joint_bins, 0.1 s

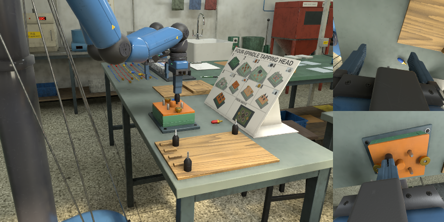R joints -43 24 77 0 -102 33, 443 128 122, -1 0 -100, 17 -98 0, 3. L joints 35 5 103 0 -108 66, 393 434 114, 0 -1 -100, 98 20 0, 94. Torso joints 770. Base. Camera 251 -948 415, 13 94 -33, 99 -14 0

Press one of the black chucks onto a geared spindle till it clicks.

128 128 125 128 131 128 0 128 128 127 128 128 128 254 128 128 128 128
